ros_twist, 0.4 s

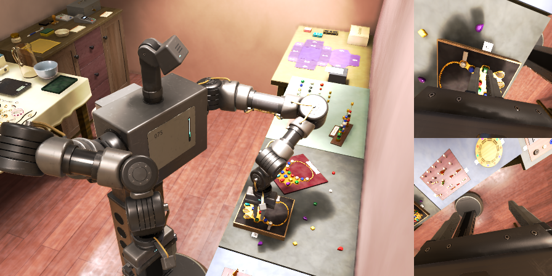R 446 -382 404, 0 0 -100, 0 -100 0, 110. L 375 200 62, 0 0 -100, -92 -39 0, 15. Camera 898 -715 1206, -52 61 -60, 75 66 0

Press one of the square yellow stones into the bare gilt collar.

right_twist: {linear: {x: 0.000, y: 0.000, z: 0.000}, angular: {x: 0.00, y: 0.00, z: 0.00}}
right_gripper: {position: 0.110}
left_twist: {linear: {x: 0.167, y: 0.019, z: 0.009}, angular: {x: 0.00, y: 0.00, z: 0.68}}
left_gripper: {position: 0.022}
